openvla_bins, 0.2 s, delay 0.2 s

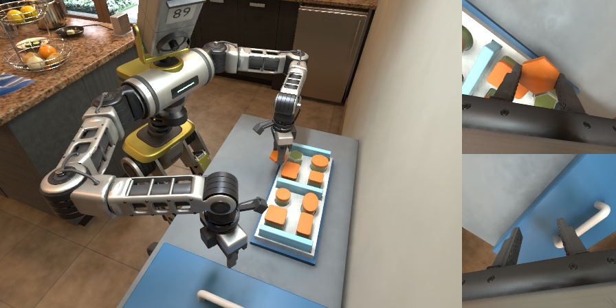R -17 224 646, 0 74 68, 57 55 -60, 55. L 164 4 976, 0 74 67, -8 -67 74, 52. Base. Camera 767, 0 -74 -68

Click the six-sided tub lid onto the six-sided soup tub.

128 128 128 128 128 128 127 145 123 134 128 125 126 98 128 128 128
